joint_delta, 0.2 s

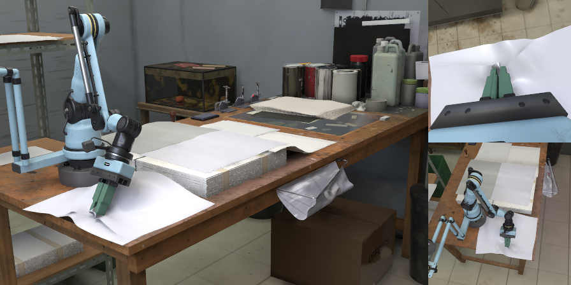R joints 10 22 164 -32 84 -100, 264 -158 21, 2 -53 -85, -100 -4 0, 7. Camera 1278 -886 512, -64 73 -26, 76 65 -2

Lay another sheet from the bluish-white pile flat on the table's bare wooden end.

R489528471497519531499
